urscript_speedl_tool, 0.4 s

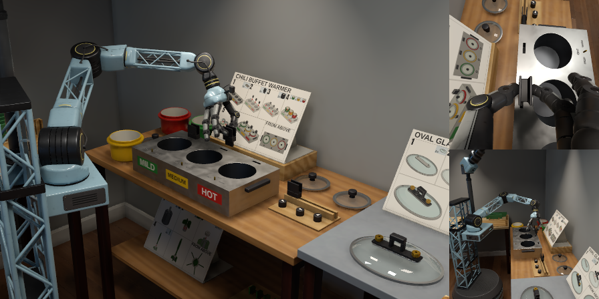R 20 862 2241, 35 85 -40, -71 -4 -70, 17, tips 0 -20 175, 30 94 176, 0 20 177, -30 95 176. Base. Camera 1066, 0 39 92, 100 0 0

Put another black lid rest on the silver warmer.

speedl(in_tool([-0.073, -0.001, -0.006, 0.00, -0.01, -0.02]), a=5)
rq_move(252)
set_thumb([0.000, 0.000, 0.000])
set_index([0.000, 0.000, 0.000])
set_middle([0.000, 0.000, 0.000])
set_ring([0.000, 0.000, 0.000])
set_base([0.000, 0.000, 0.000])
